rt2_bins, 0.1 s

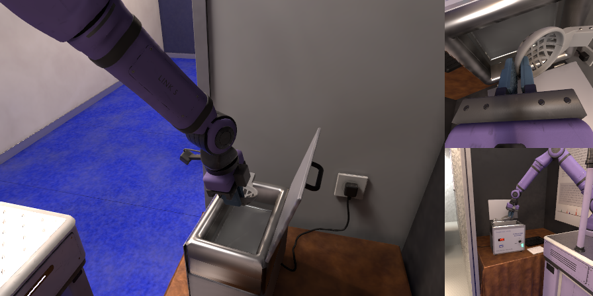R 711 365 315, 18 20 -96, 12 97 22, 10. Camera 844 -170 775, -24 82 -52, 96 27 -2

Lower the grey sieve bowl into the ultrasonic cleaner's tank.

0 130 126 116 128 128 128 255
